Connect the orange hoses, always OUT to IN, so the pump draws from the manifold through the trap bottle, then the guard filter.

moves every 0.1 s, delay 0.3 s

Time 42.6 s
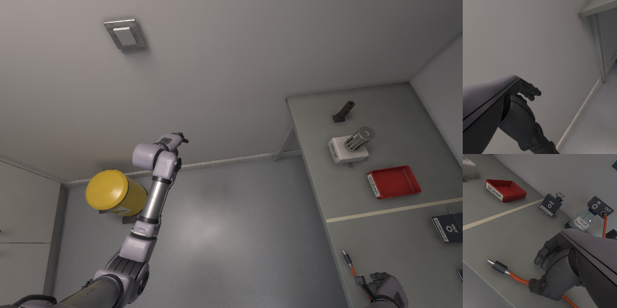C567 R607689224498600506595500531026t515526624i522567625m505568625r489540566l473538559e571624134 L449695334500600500476500403096t515512623i526395624m505394625r484394622l460398603e435651231

R495505514
R492509520500499500500
R491513522
R492518520500499500500
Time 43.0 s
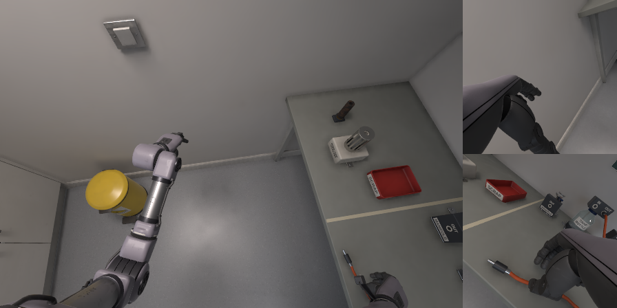C567 R606689226498600506595500531026t515526624i522567625m505568625r489540566l473538559e566628137 L449695334500600500476500403096t515512623i526395624m505394625r484394622l460398603e435651231

R493521517
R496518510500499500500
R499514504
R500510501
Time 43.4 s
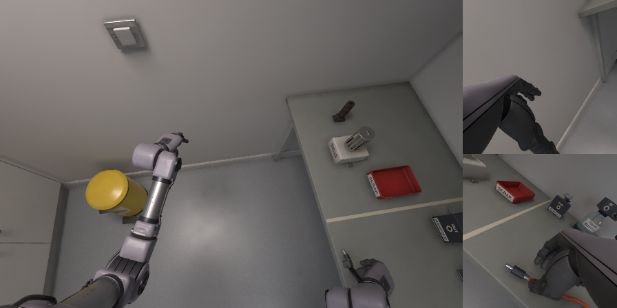C567 R603696235498600506595500532026t515526624i522567625m505568625r489540566l473538559e555639147 L449695334500600500476500403096t515512623i526395624m505394625r484394622l460398603e435651231

R500507501
hold
R500502500
hold
